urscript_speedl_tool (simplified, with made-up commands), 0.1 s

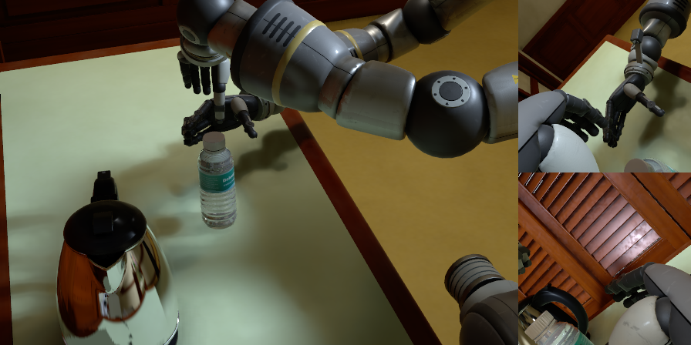R -81 708 1139, -2 0 -100, -99 -10 2, 81, tips 13 -10 103, 18 89 104, 3 90 105, -11 90 102, -24 88 86. L -78 605 1055, 0 100 0, 16 0 -99, 66, tips 13 0 104, 18 -79 105, 3 -79 105, -10 -79 102, -23 -77 91. Camera 818, -2 57 82, 100 3 0

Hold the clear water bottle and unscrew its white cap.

right: speedl(in_tool([-0.020, 0.008, 0.072, 0.00, 0.00, 0.00]), a=5)
right: rq_move(10)
right: set_thumb([0.000, 0.012, 0.001])
right: set_index([0.000, -0.015, 0.000])
right: set_middle([0.000, -0.017, 0.000])
right: set_ring([0.000, -0.018, 0.000])
right: set_little([0.000, -0.010, 0.005])
left: speedl(in_tool([-0.004, -0.001, 0.005, 0.00, 0.00, 0.00]), a=5)
left: rq_move(81)
left: set_thumb([0.000, -0.018, 0.000])
left: set_index([0.000, 0.019, 0.000])
left: set_middle([0.000, 0.017, 0.000])
left: set_ring([0.000, 0.017, 0.000])
left: set_little([0.000, 0.015, 0.000])
